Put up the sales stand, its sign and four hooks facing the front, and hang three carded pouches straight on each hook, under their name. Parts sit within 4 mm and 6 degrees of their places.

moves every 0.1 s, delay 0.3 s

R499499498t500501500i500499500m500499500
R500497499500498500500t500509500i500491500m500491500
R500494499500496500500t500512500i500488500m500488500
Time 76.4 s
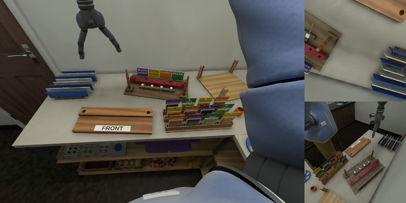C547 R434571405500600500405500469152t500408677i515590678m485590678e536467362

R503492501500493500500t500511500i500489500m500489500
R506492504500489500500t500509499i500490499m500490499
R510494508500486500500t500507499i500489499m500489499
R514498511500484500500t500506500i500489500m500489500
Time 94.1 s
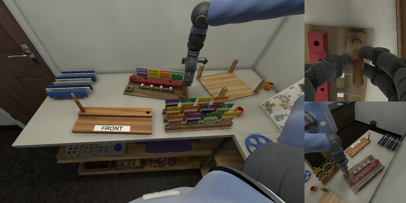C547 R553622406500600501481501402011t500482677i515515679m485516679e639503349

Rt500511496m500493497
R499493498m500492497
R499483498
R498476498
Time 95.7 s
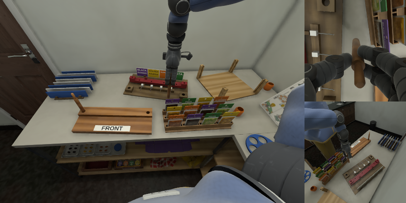C547 R522605386500600499481499402006t500485676i515512678m485515678e622489355

R457501470498500501500e466496514
R465505476e471499512
R474508483
R484511489
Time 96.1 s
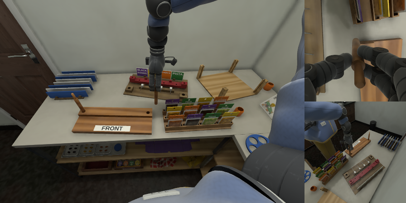C547 R502604373500600499481499402006t500485676i515512678m485515678e606483361

R493514494t500511495i500490496m500491496
R498512497t500510496i500491497m500492497
R499505499t500509496i500492497
R499500499
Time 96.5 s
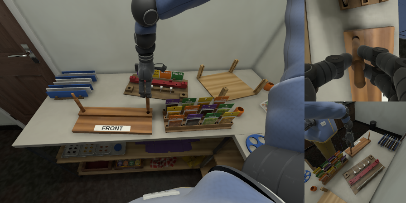C547 R493608367500600498481498402006t500485676i515512678m485515678e594483366

hold
hold
R501502498
R501506498501500500500
R501507498
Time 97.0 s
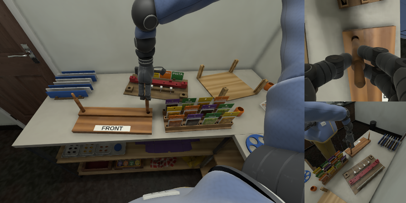C547 R492611366499600497481497402006t500485676i515512678m485515678e594485367

R500506498
R500506499
R499507499
R499510499
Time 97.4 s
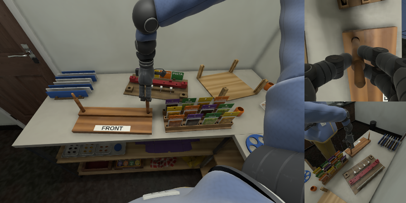C547 R493614366499600498481498402006t500485676i515512678m485515678e594486368

R500512498e498507504
R500512498
R499509498
R499505499
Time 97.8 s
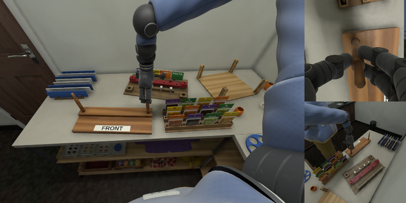C547 R493618366499600498481498402006t500485676i515512678m485515678e593489370

hold
Rt500510496i500491496
Rt500511496i500490496m500491497
Rt500509497i500492497m500493498
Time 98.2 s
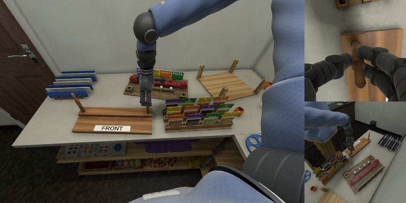C547 R493622366499600498481498402006t500485676i515512678m485515678e592491371

Rt500503499i500497499m500498499
Rt500499500i500501500m500501500
Rt500498500i500503500m500502500
Rt500497500i500504500m500503500
Rt500496500i500505500m500504500
Rt500487500i500515500m500513500
Rt500480500i500521500m500520500
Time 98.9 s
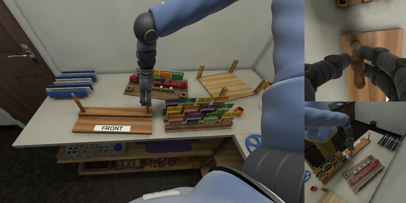C547 R493622366499600498481498402010t500483677i515514678m485517678e592491371

Rt500484500m500516500
hold
Ri500504500
hold
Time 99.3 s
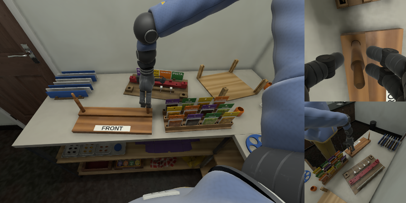C547 R493622366499600498481498402041t500467677i515530678m485531678e592491371

R499497499
R499489499
R499480498
R499474498
R500472499e507485489
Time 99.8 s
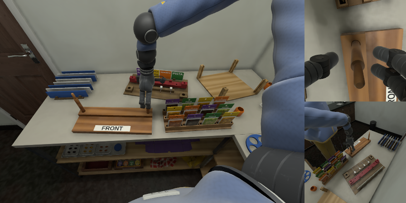C547 R493622366499600498481498402052t500462677i515536678m485537678e592491371

R500471500
R499471502
R500475507
R502481513
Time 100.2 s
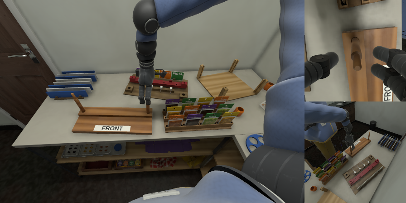C547 R493612366499600498481498402052t500462677i515536678m485537678e594485367

R504489522e506498496
R506497531e505502499
R507506540501500500500e504509504
R509513546e502514508
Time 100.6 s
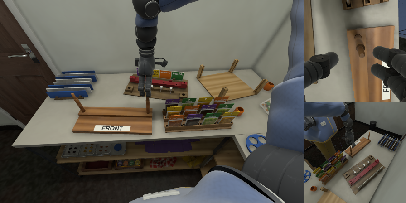C547 R494602370499600498481498402052t500462677i515536678m485537678e597481364

R509518548e500516510
R509521547e497518511
R509523547502500499500e496518511
R510523548e494517511
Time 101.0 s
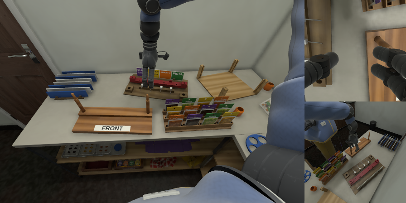C547 R497604387499600498481498402052t500462677i515536678m485537678e598483365

R510522547e494517511
R510522547502500500500e497526514
R511524547e499534516
R511525545
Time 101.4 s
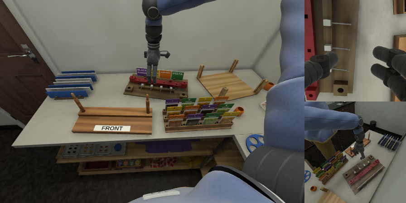C547 R502614408500600498481498402052t500462677i515536678m485537678e596490369

R509526539502500500500
R506525530
R503523517
R501518505502500500500e500520507
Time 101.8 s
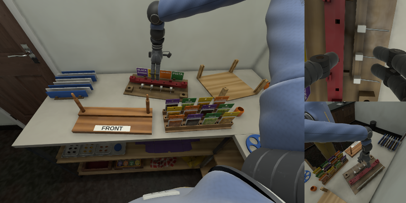C547 R507625429500600498481498402052t500462677i515536678m485537678e594501375

R500510500e501515505
Re502508502
hold
hold
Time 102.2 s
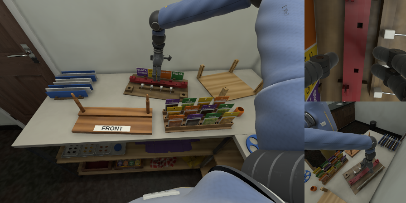C547 R510635438500600500481500402052t500462677i515536678m485537678e592509378

R499506498
R499513498
R500517499501501499500
R500516499
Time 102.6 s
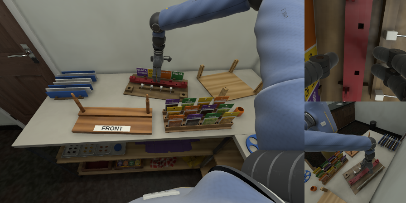C547 R510636439500600500481500402052t500462677i515536678m485537678e592510379

R499515498501500500500e501519505
R499512498e504523505
R500507499e504517503
R500502499m500501500
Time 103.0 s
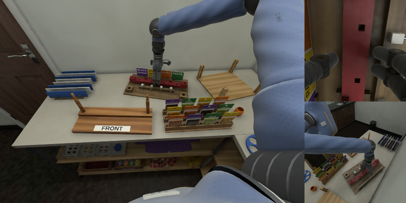C547 R510643438501600501480501402052t500462677i515536678m485537678e592514380

hold
hold
Rt500505500i500496500m500496500
hold
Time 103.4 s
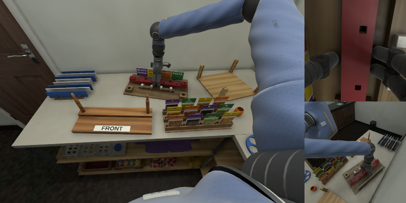C547 R510647439500600501481501402051t500462677i515535678m485535678e593520381

Rt500505500i500496500m500496500
Rt500505500i500496500m500496500
Rt500505500i500496500m500496500
Rt500500499i500501501
